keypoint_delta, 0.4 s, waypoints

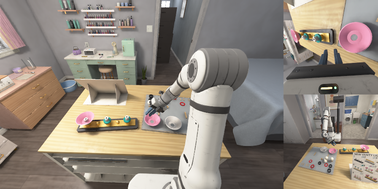R 47 555 475, -61 79 -5, 79 61 7, 20. Base. Camera 1514, 0 63 78, 100 0 0

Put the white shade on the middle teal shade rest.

R653509506499499497499500497 B500500500
